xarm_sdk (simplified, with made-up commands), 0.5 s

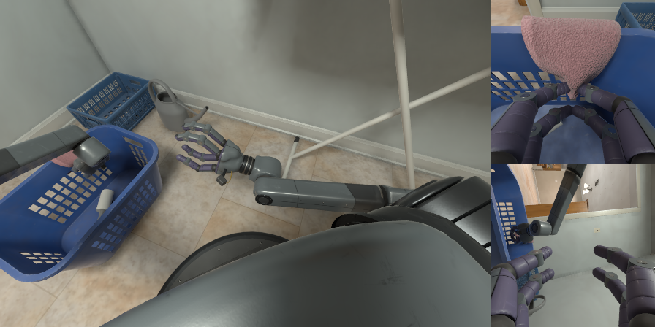R 530 -11 469, 58 77 25, -8 -25 96, 71, tips 22 -45 175, 22 45 176, -22 45 176, -22 -45 176. L 823 405 199, 52 46 -72, 66 -75 0, 7, tips 22 13 175, 22 -13 174, -22 -8 173, -22 7 173. Camera 116 -28 915, 52 -22 -83, -40 -92 0
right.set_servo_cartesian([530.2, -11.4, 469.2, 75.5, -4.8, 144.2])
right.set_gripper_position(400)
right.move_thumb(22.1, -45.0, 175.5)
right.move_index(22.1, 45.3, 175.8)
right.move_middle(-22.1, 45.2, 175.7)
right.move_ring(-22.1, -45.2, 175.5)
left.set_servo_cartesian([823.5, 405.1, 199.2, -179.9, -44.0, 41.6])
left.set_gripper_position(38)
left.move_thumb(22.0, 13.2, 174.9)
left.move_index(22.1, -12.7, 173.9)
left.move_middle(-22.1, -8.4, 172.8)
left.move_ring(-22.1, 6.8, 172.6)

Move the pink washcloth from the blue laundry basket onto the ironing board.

right.set_servo_cartesian([530.2, -11.4, 469.3, 75.5, -4.8, 144.1])
right.set_gripper_position(401)
right.move_thumb(22.1, -45.2, 175.5)
right.move_index(22.1, 45.8, 175.8)
right.move_middle(-22.1, 45.6, 175.8)
right.move_ring(-22.1, -45.6, 175.6)
left.set_servo_cartesian([820.4, 401.6, 298.8, -179.7, -43.9, 41.5])
left.set_gripper_position(0)
left.move_thumb(22.0, 3.5, 171.5)
left.move_index(22.1, 0.1, 169.2)
left.move_middle(-22.1, -1.0, 169.8)
left.move_ring(-22.1, -1.4, 169.9)
